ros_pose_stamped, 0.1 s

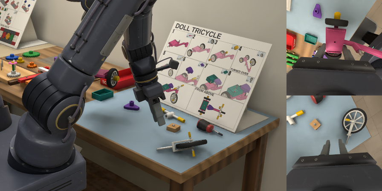R 425 -210 74, 21 -22 -95, -50 -86 9, 28. L 434 92 153, 0 0 -100, -94 -35 0, 55. Base. Camera -519 -1000 618, 69 63 -36, 68 -73 3
right_pose: {position: {x: 0.4254, y: -0.2100, z: 0.0740}, orientation: {x: 0.956, y: -0.250, z: 0.132, w: 0.082}}
right_gripper: {position: 0.0281}
left_pose: {position: {x: 0.4342, y: 0.0916, z: 0.1532}, orientation: {x: 0.821, y: -0.570, z: 0.000, w: 0.000}}
left_gripper: {position: 0.0551}
base: {forward: 0.0000, left: 0.0000, turn_left: 0.000}

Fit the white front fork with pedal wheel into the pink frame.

right_pose: {position: {x: 0.4158, y: -0.2314, z: 0.0679}, orientation: {x: 0.910, y: -0.302, z: 0.167, w: 0.230}}
left_pose: {position: {x: 0.4343, y: 0.0914, z: 0.1536}, orientation: {x: 0.821, y: -0.570, z: 0.000, w: 0.001}}
left_gripper: {position: 0.0436}
